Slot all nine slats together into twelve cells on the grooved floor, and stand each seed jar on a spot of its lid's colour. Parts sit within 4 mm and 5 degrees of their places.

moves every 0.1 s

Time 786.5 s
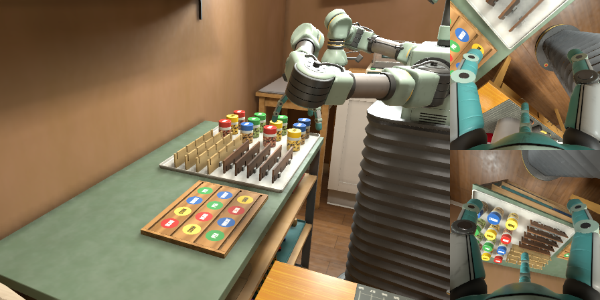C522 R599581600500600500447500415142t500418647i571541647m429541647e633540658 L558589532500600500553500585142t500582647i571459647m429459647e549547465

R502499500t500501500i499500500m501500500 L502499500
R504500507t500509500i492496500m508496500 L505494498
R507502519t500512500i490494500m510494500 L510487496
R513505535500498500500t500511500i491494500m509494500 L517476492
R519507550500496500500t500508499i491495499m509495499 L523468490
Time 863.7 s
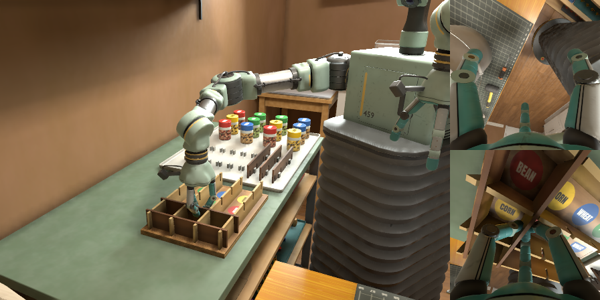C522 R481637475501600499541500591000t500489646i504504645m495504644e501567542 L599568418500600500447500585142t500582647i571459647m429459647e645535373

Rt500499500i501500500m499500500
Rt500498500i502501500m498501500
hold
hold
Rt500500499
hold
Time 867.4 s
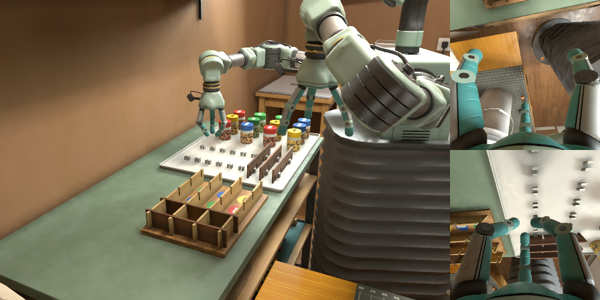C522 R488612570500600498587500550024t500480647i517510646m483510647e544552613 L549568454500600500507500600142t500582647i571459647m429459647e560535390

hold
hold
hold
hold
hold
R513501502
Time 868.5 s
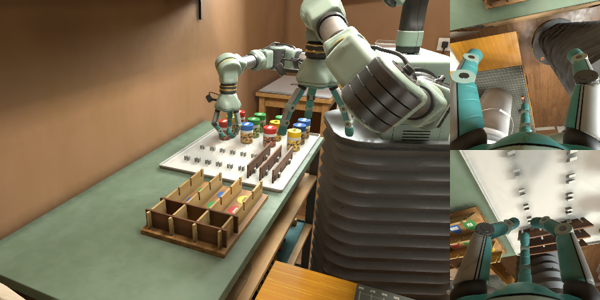C522 R503615572500600499595501530024t500480647i517510646m483510647e550554624 L549568454500600500507500600142t500582647i571459647m429459647e560535390

R537506506500528500500
R536506505500529499500
R536506506500529499500
R536506505500529499500
R536507506501529500500
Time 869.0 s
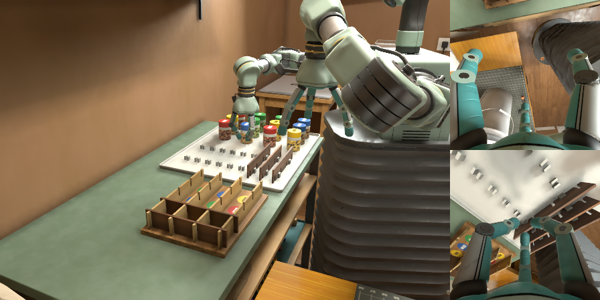C522 R519618575500600499599500486024t500480647i517510646m483510647e558560632 L549568454500600500507500600142t500582647i571459647m429459647e560535390

R535510505501528500500
R535517505500524500500
R533523505500518499500
R525523504500511499500
R514519502
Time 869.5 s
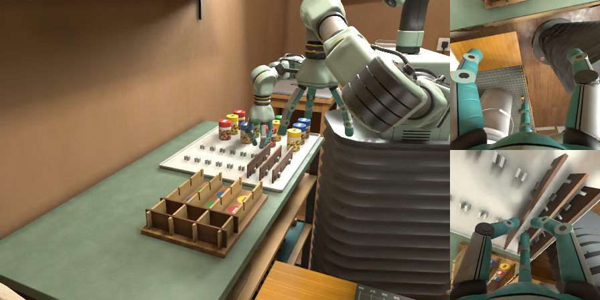C522 R532627577500600500591500458024t500480647i517510646m483510647e566567638 L549568454500600500507500600142t500582647i571459647m429459647e560535390

R506511501
R502505500
hold
hold
hold
R500509498500499500500
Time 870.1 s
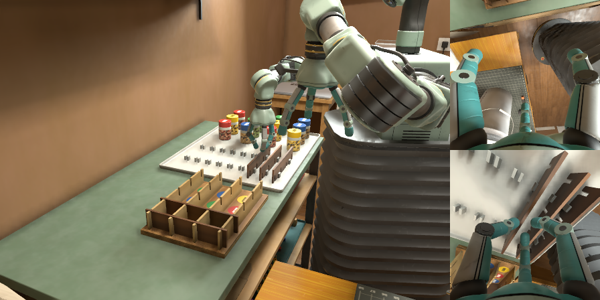C522 R533629577500600500590500457024t500480647i517510646m483510647e566569638 L549568454500600500507500600142t500582647i571459647m429459647e559535390

R499518497t500504500i497498500m504498500
R499526497500499500500t500505500i496498500
R500525499t500505500m504498500
R501517499t500505500i496498500m504497500
R501508500t500505500i496498500m504498500
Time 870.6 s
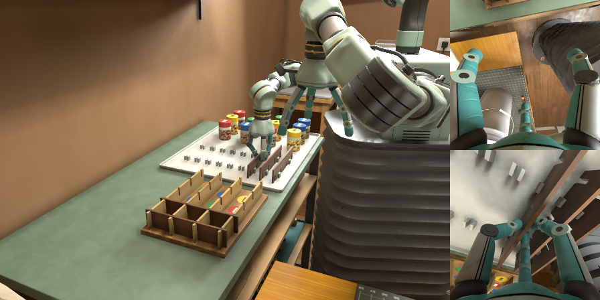C522 R532639576500600500591500458014t500486647i514508646m487508647e566574637 L549568454500600500507500600142t500582647i571459647m429459647e559535390

Rt500505500i496498500m504497500
R501499500t500500499i496497500m501500500
Ri496497500
Rt500499499i495496499m499500499
Rt500501499i499499499m501498499
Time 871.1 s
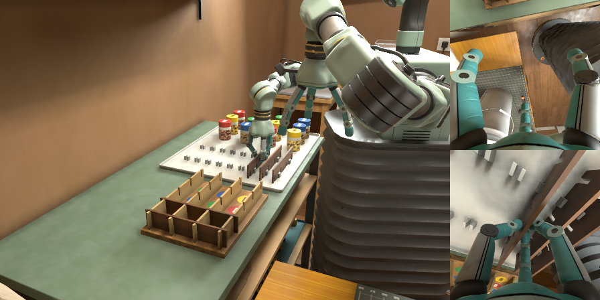C522 R532639576500600500591500458009t500486647i509506647m489507647e566575637 L549568454500600500507500600142t500582647i571459647m429459647e560535390

Rt500514493i485491490m516490490
Rt500526485i473483477m530483477
Rt500532477i467479465m535479466
Rt500531478i468479466
Rm531480468
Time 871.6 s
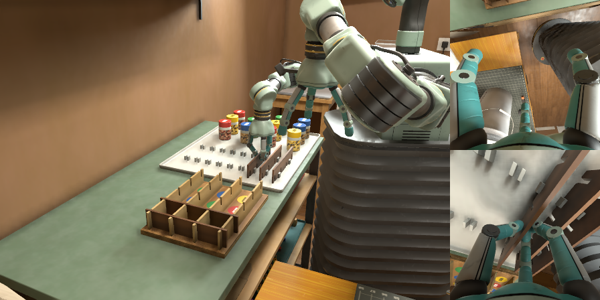C522 R532639576500600500591500458000t500489645i505505645m495505644e566575637 L549568454500600500507500600142t500582647i571459647m429459647e560535390

Rt500529479
R501497500
R501487500
R501474499
R498456494
R494445487500498500500
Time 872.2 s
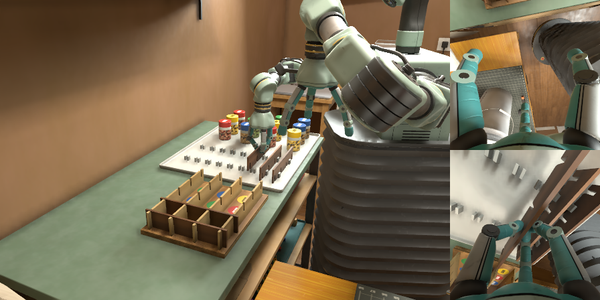C522 R532629575500600500591500458000t500489645i505505645m495505644e565571637 L549568454500600500507500600142t500582647i571459647m429459647e560535390

R488448475500491500500
R483460465500484500500
R481477459500477500500
R481488460500474500500
R482495463500473501500
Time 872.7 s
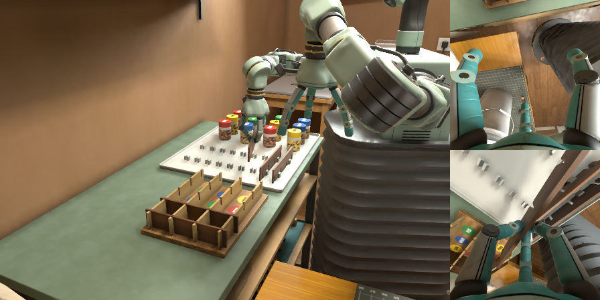C522 R525616561500600500598500481000t500489645i505505645m495505644e552561626 L549568454500600500507500600142t500582647i571459647m429459647e559535390

R482497464500473501500
R483498464500472501500
R483499464500472501500
R482499464499472501500
R482499464499473501500
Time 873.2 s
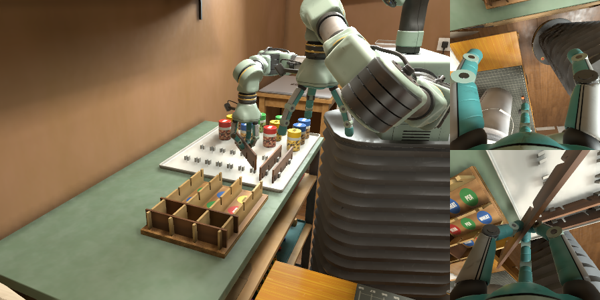C522 R515616543499600500596501528000t500489645i505505645m495505644e542557610 L549568454500600500507500600142t500582647i571459647m429459647e560535390

R482498464499473501500
R483498464500473501500
R483498464500472501500
R483499464499472501500
R482498464499472501500
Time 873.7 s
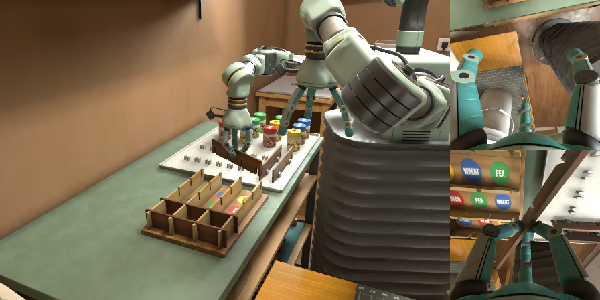C522 R508616528499600499578502562000t500489645i505505645m495505644e535554594 L549568454500600500507500600142t500582647i571459647m429459647e560535390

R482499465499473501500
R482498464499473501500
R481499461499474501500
R476499452499479501500
R472499445500485501500
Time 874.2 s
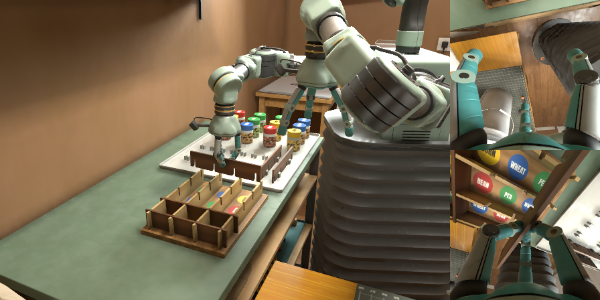C522 R497616508499600497546503589000t500489645i505505645m495505644e532552574 L549568454500600500507500600142t500582647i571459647m429459647e559535390

R473501445
R477504452500497501500
R485507468
R492507483
R497505495
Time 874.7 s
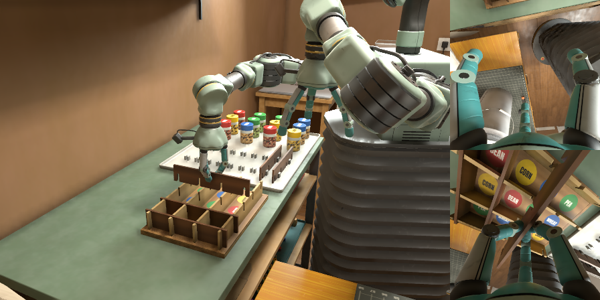C522 R489618491499600498541502591000t500489645i505505645m495505644e533554548 L549568453500600500507500600142t500582647i571459647m429459647e559535390

hold
hold
hold
hold
R502500501
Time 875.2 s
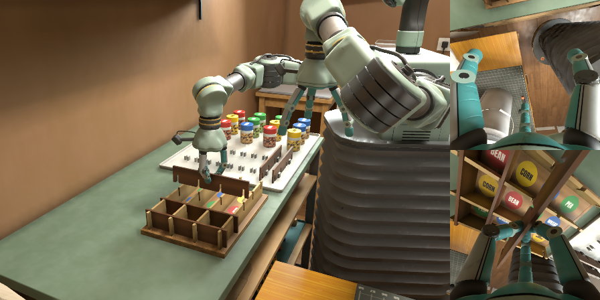C522 R488619491499600498542503591000t500489645i505505645m495505644e533554547 L549568454500600500507500600142t500582647i571459647m429459647e559535390

R501502501500500499500
R500504502501500498500
R500505501
R501505501501500499500
R502505501
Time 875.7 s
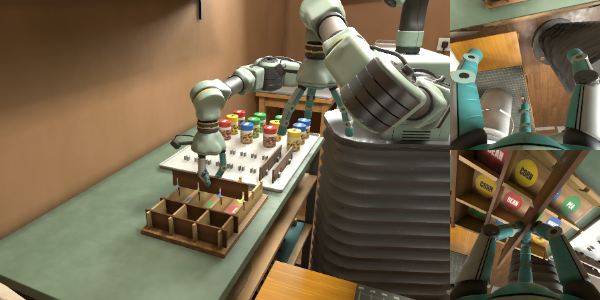C522 R488622491501600499542501591000t500489645i505505645m495505644e534556545 L549568454500600500507500600142t500582647i571459647m429459647e559535390

R502505502
R502505502
R502505502
R502505501
R502505501
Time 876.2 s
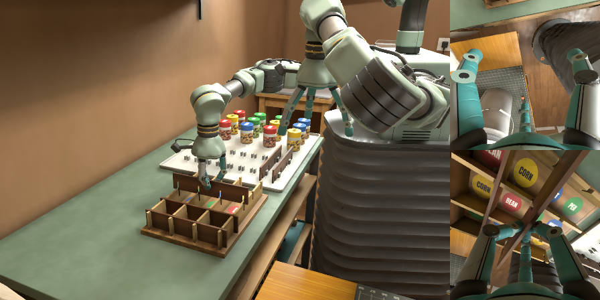C522 R488624491501600499542501591000t500489645i505505645m495505644e534558545 L549568454500600500507500600142t500582647i571459647m429459647e559535390

R501505501
R501505501
R502505501
R502505501
R502505501
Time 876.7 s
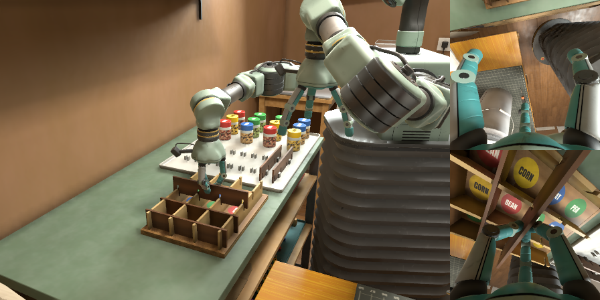C522 R488628491501600499542501591000t500489645i504505645m495505644e534560544 L549568454500600500507500600142t500582647i571459647m429459647e559535390

R502505501
R502505501
R502505501
R502505501
R502505501
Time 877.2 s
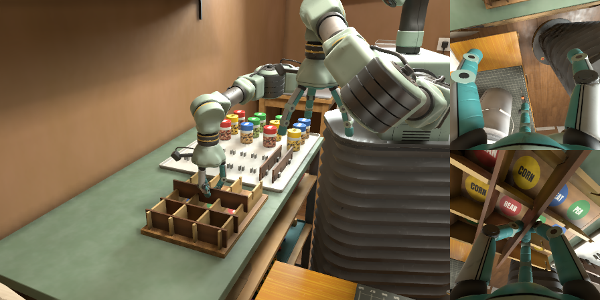C522 R488631491501600499542501591000t500489645i504505645m495505644e535561544 L549568454500600500507500600142t500582647i571459647m429459647e559535390

R502505501
R502505502
R502505501
R502505501
R502505501
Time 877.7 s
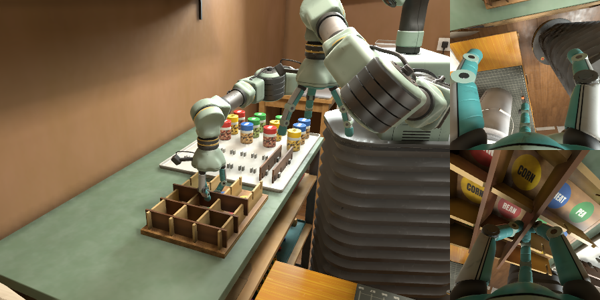C522 R488634491501600499542501591000t500489645i505505645m495505644e535563543 L549568454500600500507500600142t500582647i571459647m429459647e559535390

R502504501
R502504501
R502504501
R502505502
R501505502
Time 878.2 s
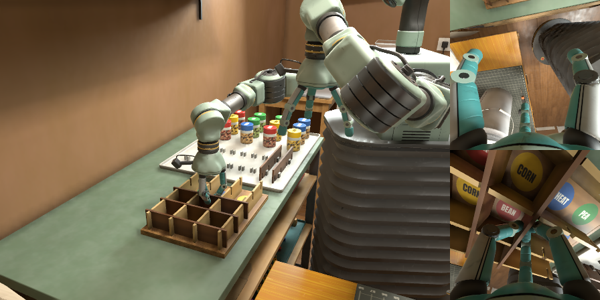C522 R488636491501600499542501591000t500489645i504505645m495505644e535565543 L549568454500600500507500600142t500582647i571459647m429459647e559535390

R501505502t500521487i476484479m524485480
R502502501t500507497i492495495m508495495
R502500501t500499500i501500500m499500500
Rt500498500i502501500m498501500
hold
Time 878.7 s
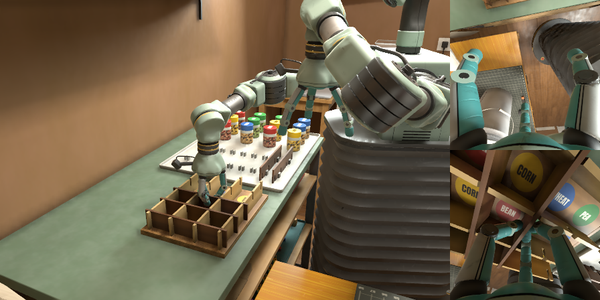C522 R488637490501600499542501591005t500487646i506507645m494507644e535566542 L549568454500600500507500600142t500582647i571459647m429459647e559535390

hold
R502500502
hold
R502497502t500495500i507502500m494502500
R502487502t500492500i513504501m489503501
R503474504499501500500i516504501m486504502
R508459512499503500500t500497501i517504503m485504504e492480523
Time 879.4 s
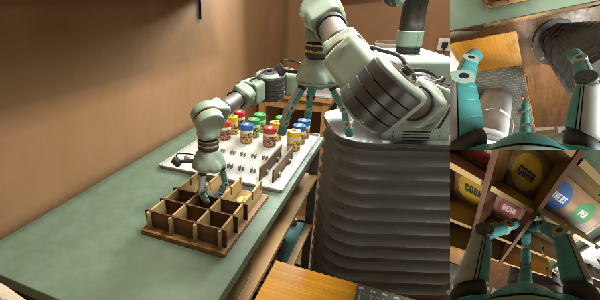C522 R488633491501600499542501591018t500480646i513509645m487509644e535563543 L549568454500600500507500600142t500582647i571459647m429459647e559535390

R516454522500507500500t500500501i511503502e490474539
R524464534500514500500i500500501m500500501e490480554
R529479541500521500500i496499500e493489559
R531492544500526499500i495499500m504499500e496499558
R530497542500528499500e501504553
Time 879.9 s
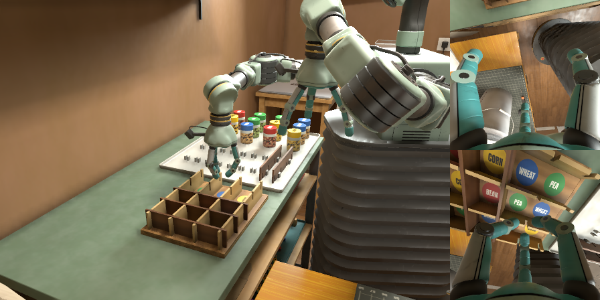C522 R497620504500600498561501579026t500480647i519510646m481510647e531556567 L549568454500600500507500600142t500582647i571459647m429459647e559535390

R529499541500528499500e503506549
R529499540500528499500e506509548
R528499541500528499500
R528498541500528499500
R528500541501528500500
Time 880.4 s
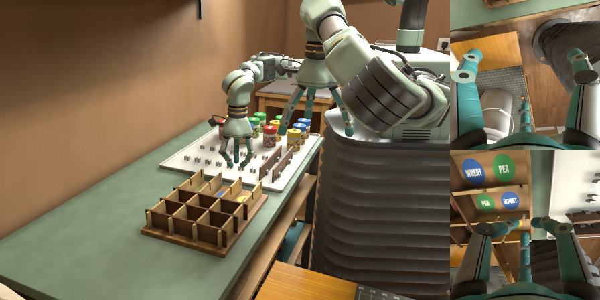C522 R509620522500600498589501546024t500480647i518510646m483510647e534559589 L549568454500600500507500600142t500582647i571459647m429459647e559534390

R529500540501528499500
R528499540501528500500
R528499540500529499500
R528499541500528499500
R529499541500528499500
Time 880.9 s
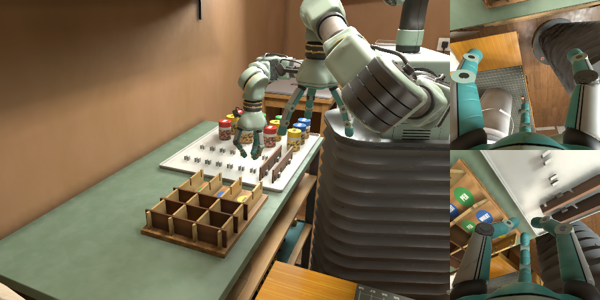C522 R522620540499600499600501504024t500480647i518510646m483510647e541563608 L549568454500600500507500600142t500582647i571459647m429459647e560535390

R528499541501528499500
R529499541501528499500
R532500546501526499500
R535504550500522500500
R534512549500514500500
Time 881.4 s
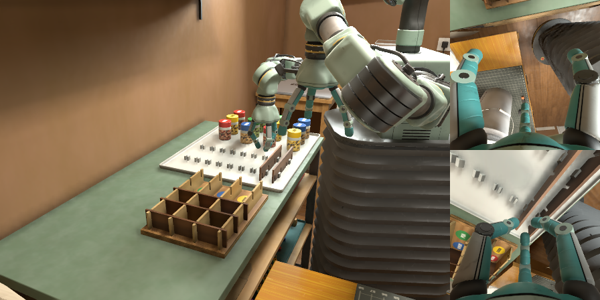C522 R535621559500600500593500463024t500480647i518510646m483510647e554566627 L549568454500600500507500600142t500582647i571459647m429459647e560535390

R529519541
R519521527
R510518513
R503510504
R501504500
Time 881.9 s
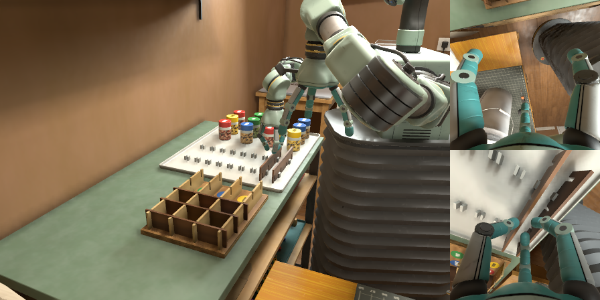C522 R543629571500600499591500458024t500480647i518510646m483510647e566570637 L549568454500600500507500600142t500582647i571459647m429459647e559535390

hold
hold
R501500500
R501509500
R501519500t500504500i497498500m504498500
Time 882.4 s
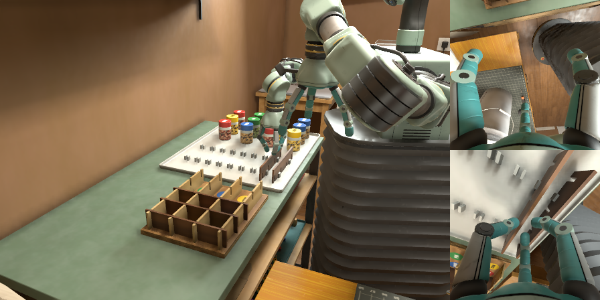C522 R543630571500600500591500458024t500480647i518510646m483510647e566571637 L549568454500600500507500600142t500582647i571459647m429459647e559535390

R501526500t500505500i496498500m505497500
R501524500t500505500i496498500m505497500
R501516500t500505500i496498500m505497500
Rt500505500i496498500m505497500
Rt500505500i496497500m505497499
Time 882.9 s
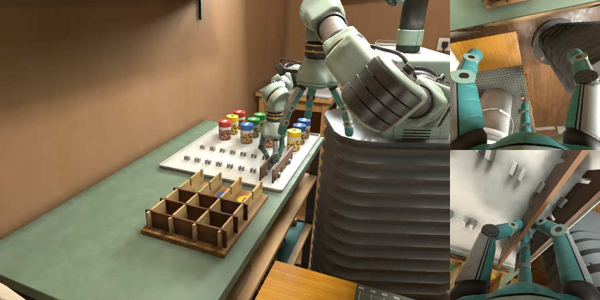C522 R543639571500600500591500458010t500487647i512507647m489507648e567576637 L549568454500600500507500600142t500582647i571459647m429459647e559535390

R501499500t500500499i496497500m501499499
Rt500499499i495497500
Ri495497499
Ri495496500
Ri498498499m501499500
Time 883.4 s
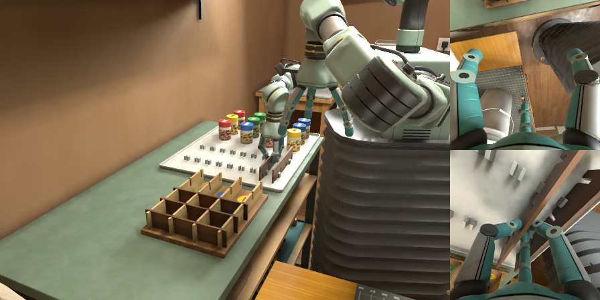C522 R543639571500600500591500458007t500485647i507505648m490506646e567576637 L549568454500600500507500600142t500582647i571459647m429459647e559535390

Rt500514493i484490489m516491490
Rt500525485i472483474m529483477
Rt500532478i466479463m535480465
Rm533481467
hold
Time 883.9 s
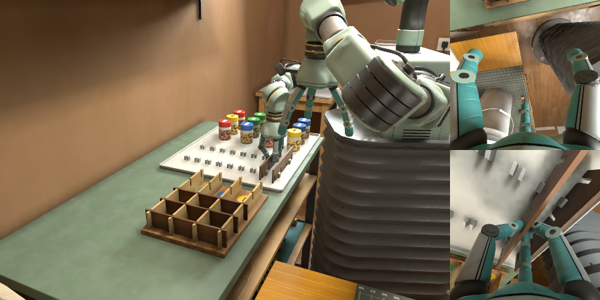C522 R543639571500600500591500458000t500489645i504504645m495504644e567576637 L549568454500600500507500600142t500582647i571459647m429459647e559535390

R501497500
R501487500
R500473499
R496455494500499500500
R492444487500496500500
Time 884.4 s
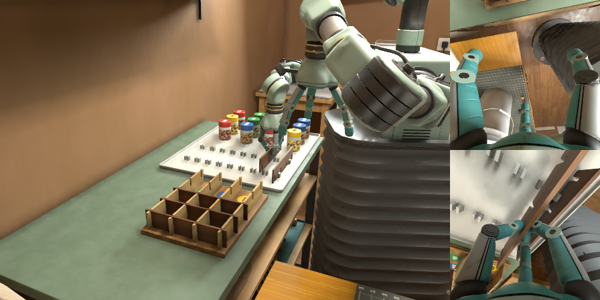C522 R542629570500600500591500459000t500489645i504504645m495504644e565572637 L549568454500600500507500600142t500582647i571459647m429459647e559535390

R486449479500488500500
R482462474501479500500
R480479471501473500500t500529479
R479488470500471500500
R479495470500471501500
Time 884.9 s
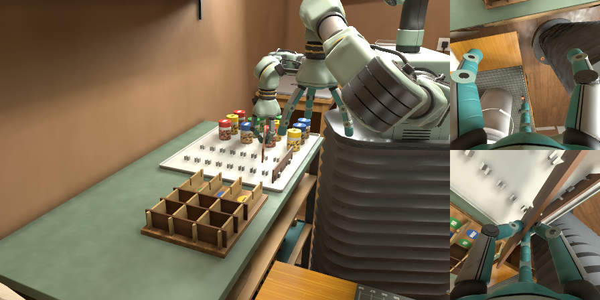C522 R533616558500600500600500492000t500489645i504504645m495504644e553561627 L549568454500600500507500600142t500582647i571459647m429459647e559535390

R479497471500472501500m532480467
R480498471500472501500
R480499471499472501500
R479499471499471501500
R479499471499471501500
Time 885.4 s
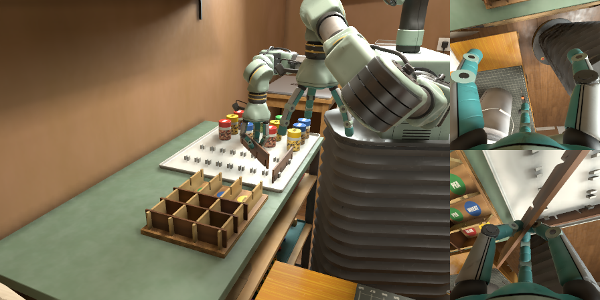C522 R524616546499600500595501531000t500489645i504504645m495504644e544557614 L549568454500600500507500600142t500582647i571459647m429459647e559535390

R479498471500471501500
R479498471500471501500
R480499471500471501500
R480499471499471501500
R480498471499472501500
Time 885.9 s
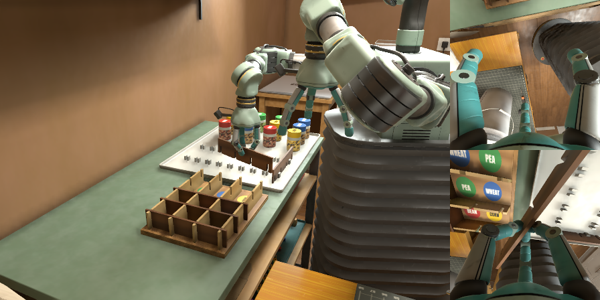C522 R514616531499600499569502573000t500489645i504504645m495504644e537553600 L549568454500600500507500600142t500582647i571459647m429459647e559535390

R478498470499472501500
R474499464499475501500
R469500457499479501500
R467501454499487501500
R469504457
